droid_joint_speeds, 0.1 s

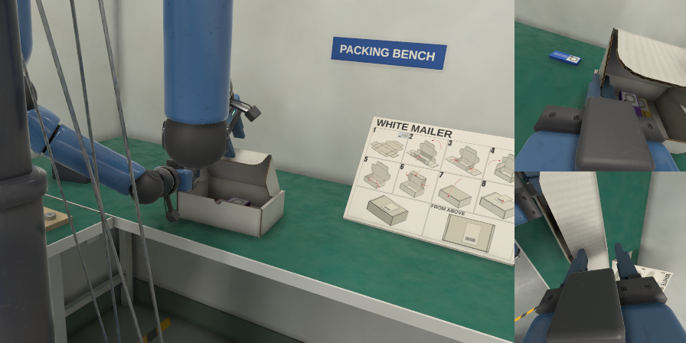R joints -36 -5 113 -15 -75 -65, 467 -6 216, 58 10 -81, 80 15 59, 53. L joints -41 -10 69 -103 -55 125, 465 119 113, 97 23 -13, 23 -97 4, 6. Torso joints 836. Base. Camera -427 -645 502, 80 51 -31, 55 -83 6

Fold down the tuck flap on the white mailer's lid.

[0.08, 0.07, -0.29, 0.02, 0.23, -0.02, 0.44, -0.01, -0.01, 0.01, 0.00, -0.01, 0.00, 1.00, 0.000, 0.000, 0.000, 0.00]
